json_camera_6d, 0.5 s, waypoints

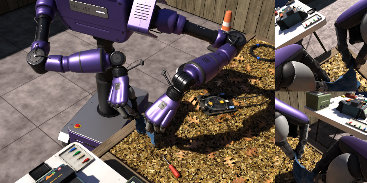R -11 133 1945, 44 73 52, -37 68 -63, 0, tips 26 70 218, 41 88 219, 11 89 220, -18 75 98, -39 73 89. L 90 191 1875, -3 60 80, 74 -53 42, 0, tips 26 -71 218, 42 -89 220, 12 -90 220, -17 -75 98, -39 -73 89. Camera 2066, 0 -77 -63
{"right": {"position": [-0.011, 0.133, 1.945], "rotation": [0.815, -0.086, -0.573, -0.372, 0.680, -0.632], "gripper": 0.000, "thumb": [0.026, 0.070, 0.218], "index": [0.041, 0.088, 0.219], "middle": [0.011, 0.089, 0.220], "ring": [-0.018, 0.075, 0.098], "little": [-0.039, 0.073, 0.089]}, "left": {"position": [0.090, 0.191, 1.875], "rotation": [-0.676, -0.601, 0.427, 0.736, -0.529, 0.422], "gripper": 0.000, "thumb": [0.026, -0.071, 0.218], "index": [0.042, -0.089, 0.220], "middle": [0.012, -0.090, 0.220], "ring": [-0.017, -0.075, 0.098], "little": [-0.039, -0.073, 0.089]}}

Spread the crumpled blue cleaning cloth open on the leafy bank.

{"right": {"position": [-0.041, 0.177, 1.939], "rotation": [0.799, 0.010, -0.601, -0.393, 0.765, -0.510], "gripper": 0.000, "thumb": [0.028, 0.088, 0.211], "index": [0.039, 0.079, 0.216], "middle": [0.010, 0.080, 0.215], "ring": [-0.017, 0.075, 0.098], "little": [-0.038, 0.073, 0.089]}, "left": {"position": [0.061, 0.235, 1.868], "rotation": [-0.693, -0.573, 0.439, 0.716, -0.618, 0.324], "gripper": 0.000, "thumb": [0.028, -0.091, 0.212], "index": [0.039, -0.080, 0.217], "middle": [0.010, -0.080, 0.215], "ring": [-0.018, -0.075, 0.097], "little": [-0.038, -0.073, 0.089]}}
